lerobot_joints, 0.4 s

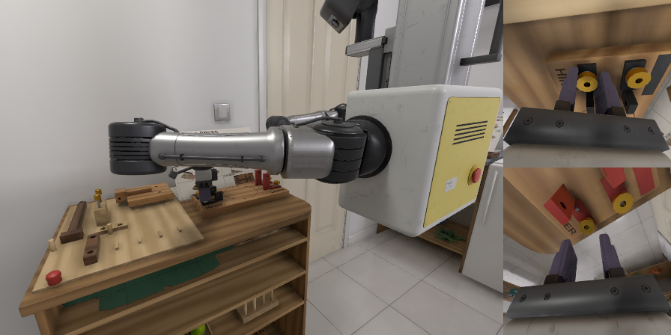R joints 96 12 -94 96 -85 87 -161, 480 36 122, 0 -1 -100, 90 -43 0, 35. L joints 97 64 -105 109 90 -80 -62, 484 353 64, 0 0 -100, 96 -29 0, 27. Torso joints 271. Base. Camera -252 589 367, 83 -49 -26, -51 -86 -2
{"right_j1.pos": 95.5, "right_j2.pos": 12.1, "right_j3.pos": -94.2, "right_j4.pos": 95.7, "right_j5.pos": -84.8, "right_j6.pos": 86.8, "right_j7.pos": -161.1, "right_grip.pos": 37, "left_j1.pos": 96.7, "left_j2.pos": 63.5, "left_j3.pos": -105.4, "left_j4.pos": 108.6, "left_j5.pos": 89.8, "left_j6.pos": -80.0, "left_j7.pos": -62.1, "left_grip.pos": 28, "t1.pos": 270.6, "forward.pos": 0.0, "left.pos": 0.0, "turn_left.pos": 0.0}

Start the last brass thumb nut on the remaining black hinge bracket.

{"right_j1.pos": 95.4, "right_j2.pos": 12.2, "right_j3.pos": -94.3, "right_j4.pos": 95.7, "right_j5.pos": -84.9, "right_j6.pos": 86.7, "right_j7.pos": -161.1, "right_grip.pos": 37, "left_j1.pos": 95.6, "left_j2.pos": 63.6, "left_j3.pos": -104.5, "left_j4.pos": 108.5, "left_j5.pos": 89.4, "left_j6.pos": -80.1, "left_j7.pos": -112.5, "left_grip.pos": 0, "t1.pos": 272.2, "forward.pos": 0.0, "left.pos": 0.0, "turn_left.pos": 0.0}
